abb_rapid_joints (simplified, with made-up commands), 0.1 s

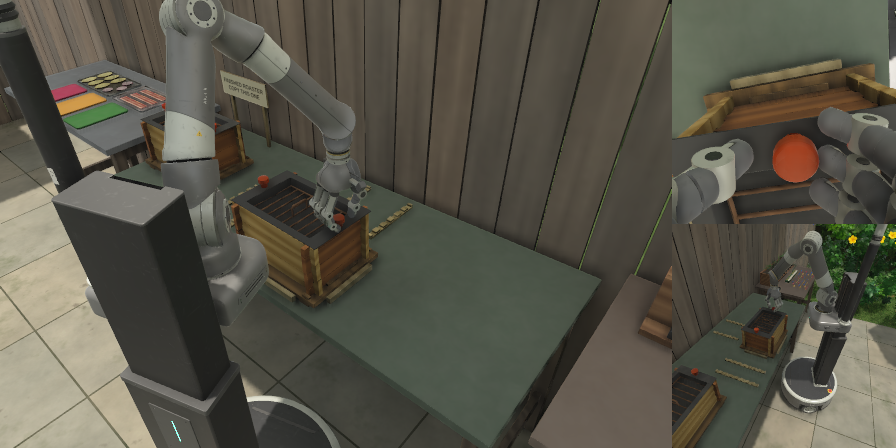R joints -28 27 -55 128 22 48 148, 444 -143 238, 0 0 -100, -85 53 0, 47, tips 0 -36 175, 30 33 178, 0 35 178, -30 33 178. Torso joints 827. Base. Camera -545 -602 1016, 72 35 -59, 41 -91 -4
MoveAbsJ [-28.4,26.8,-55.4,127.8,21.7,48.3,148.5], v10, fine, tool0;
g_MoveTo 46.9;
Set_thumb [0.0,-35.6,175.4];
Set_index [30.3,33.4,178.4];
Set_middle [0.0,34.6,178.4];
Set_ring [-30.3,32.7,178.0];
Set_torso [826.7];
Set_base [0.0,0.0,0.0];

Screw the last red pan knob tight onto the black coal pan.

MoveAbsJ [-28.0,27.1,-55.2,127.3,21.8,48.5,148.3], v20, fine, tool0;
g_MoveTo 31.9;
Set_thumb [0.0,-36.5,175.3];
Set_index [30.3,33.3,177.9];
Set_middle [0.0,27.6,177.4];
Set_ring [-30.3,32.9,177.9];
